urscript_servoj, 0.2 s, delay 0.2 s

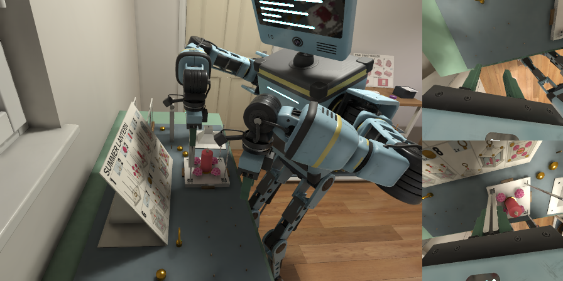R joints 129 12 -103 84 -70 84 -90, 499 -18 1067, -1 0 -100, -37 -93 0, 20. L joints 119 52 -84 102 98 -101 2, 483 279 1092, 0 0 -100, -76 -65 0, 47. Torso joints 458. Base. Camera 827 648 1514, -45 -73 -51, -88 47 8
servoj([2.2534, 0.2092, -1.7928, 1.4580, -1.2229, 1.4675, -1.5663]) # right
rq_move(209) # right
servoj([2.0812, 0.9032, -1.4717, 1.7793, 1.7149, -1.7702, 0.0382]) # left
rq_move(146) # left
set_torso([0.458])
set_base([0.000, 0.000, 0.0000])

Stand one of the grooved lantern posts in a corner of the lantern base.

servoj([2.1620, 0.2106, -1.8396, 1.4910, -1.3064, 1.3796, -1.5383]) # right
rq_move(234) # right
servoj([2.0817, 0.9039, -1.4712, 1.7804, 1.7151, -1.7706, 0.0388]) # left
